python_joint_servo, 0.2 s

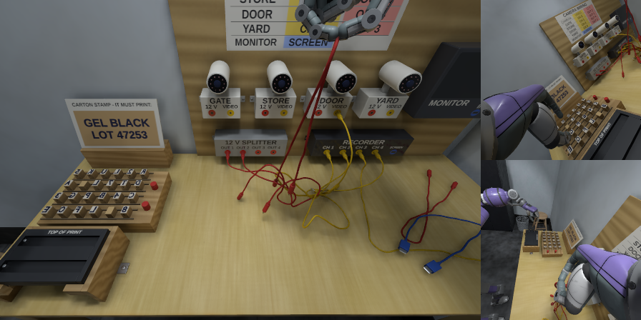R joints 130 38 -54 92 114 -104 14, 427 -105 459, -29 -2 -96, 51 84 -18, 0, tips 18 38 107, 19 51 109, 6 45 62, -10 43 56. L joints -25 57 67 113 107 -55 -37, 381 460 222, 35 -14 -93, -86 35 -38, 17, tips 15 -24 124, 16 -69 125, 6 -43 74, -10 -40 66. Torso joints 410. Base. Head 0 43. Camera 177 0 516, 74 0 -68, 0 -100 0
right.servo_j([2.261, 0.667, -0.939, 1.600, 1.986, -1.814, 0.243])
right.gripper.move(0.000)
right.move_thumb(0.018, 0.038, 0.107)
right.move_index(0.019, 0.051, 0.109)
right.move_middle(0.006, 0.045, 0.062)
right.move_ring(-0.010, 0.043, 0.056)
left.servo_j([-0.434, 0.988, 1.170, 1.967, 1.876, -0.965, -0.649])
left.gripper.move(0.017)
left.move_thumb(0.015, -0.024, 0.124)
left.move_index(0.016, -0.069, 0.125)
left.move_middle(0.006, -0.043, 0.074)
left.move_ring(-0.010, -0.040, 0.066)
torso.move(0.410)
base.move(0.000, 0.000, 0.000)
head.move(-0.001, 0.742)

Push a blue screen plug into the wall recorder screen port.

right.servo_j([2.262, 0.666, -0.939, 1.599, 1.986, -1.815, 0.243])
right.move_thumb(0.020, 0.053, 0.098)
right.move_index(0.023, 0.037, 0.098)
right.move_middle(0.006, 0.045, 0.063)
left.move_thumb(0.015, -0.025, 0.124)
left.move_index(0.015, -0.069, 0.125)
left.move_ring(-0.010, -0.040, 0.067)
